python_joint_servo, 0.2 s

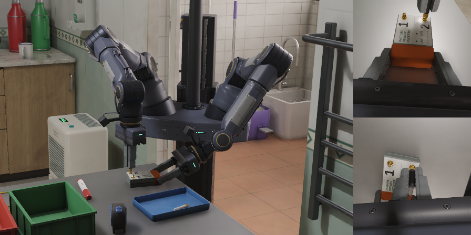R joints 1 63 26 61 -46 70 -100, 614 -102 881, 0 0 -100, -73 -68 0, 9. L joints 12 65 16 91 85 26 24, 593 -18 840, 40 -80 -44, -89 -45 0, 64. Torso joints 516. Camera 2257 308 1504, -95 -16 -27, -17 99 2
right.servo_j([0.020, 1.097, 0.452, 1.073, -0.802, 1.230, -1.747])
right.gripper.move(0.009)
left.servo_j([0.216, 1.140, 0.284, 1.580, 1.489, 0.461, 0.415])
left.gripper.move(0.064)
torso.move(0.516)

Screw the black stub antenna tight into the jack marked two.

right.servo_j([-0.018, 1.079, 0.363, 1.075, -0.718, 1.200, -1.279])
right.gripper.move(0.006)
left.servo_j([0.215, 1.140, 0.283, 1.579, 1.488, 0.462, 0.416])
left.gripper.move(0.054)
